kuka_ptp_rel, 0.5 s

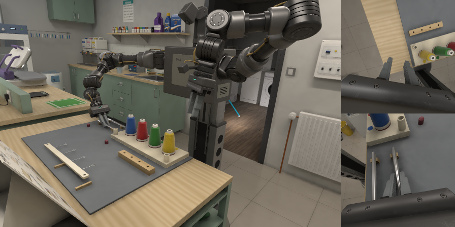R joints 86 68 -117 104 -34 28 -141, 434 -323 25, -1 71 -71, 100 1 -1, 12. L joints 136 48 -122 123 -68 18 -46, 472 310 266, 19 -10 -98, -48 -88 0, 30. Torso joints 780. Base. Camera 1034 729 476, -70 -65 -30, -69 72 4

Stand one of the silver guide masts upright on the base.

R: PTP_REL {A1 3.18, A2 1.66, A3 1.59, A4 3.78, A5 -2.92, A6 -1.57, A7 3.18}
R: GRIP(0.0)
L: PTP_REL {A1 0.08, A2 0.13, A3 0.00, A4 0.14, A5 -0.03, A6 -0.02, A7 0.02}
